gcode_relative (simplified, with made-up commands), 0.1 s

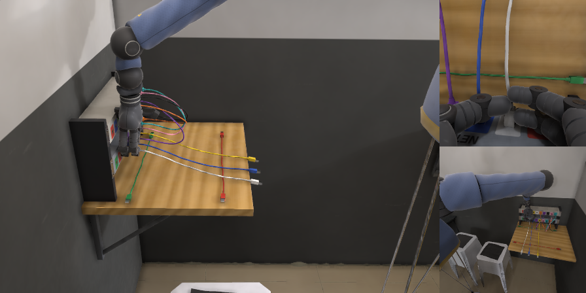R 875 -503 957, 8 -11 -99, 5 99 -11, 0, tips 0 -13 160, 15 2 160, -15 12 161. Base. Camera 593 594 1557, 0 -88 -47, -100 0 1

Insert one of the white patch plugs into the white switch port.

M100 (thumb) 0.0 -6.6 4.0
M100 (index) 0.0 7.6 3.6
M100 (middle) 0.0 5.9 3.0
